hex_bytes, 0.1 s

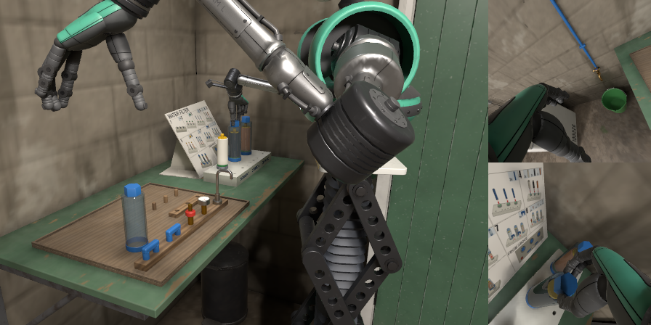R -38 325 1620, 0 100 1, 22 -1 97, 34, tips 15 22 124, 24 72 125, 6 70 126, -10 42 56, -22 42 51. L -204 80 536, 0 100 0, 100 0 -8, 96, tips 15 12 123, 21 -106 124, 4 -106 125, -13 -107 122, -28 -104 102. Base. Camera 542, 0 30 95, 100 -1 0

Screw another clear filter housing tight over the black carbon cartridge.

8008008008018026BCA018027F280280181080280080F803800800800800800800800800800800800800000800800800800800800800800800800800800800800800800800800
